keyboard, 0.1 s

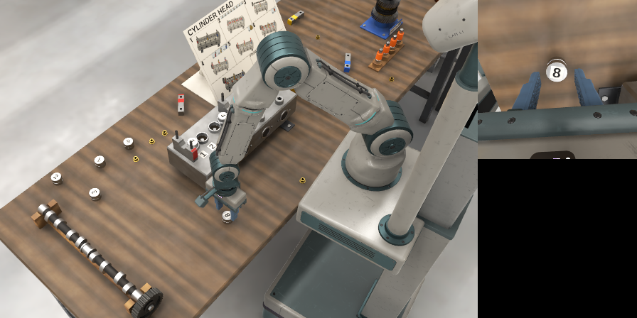R -35 1259 770, 1 100 0, -76 1 65, 45. Base. Camera 1312, 0 80 61, 100 0 0

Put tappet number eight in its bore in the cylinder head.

> f6
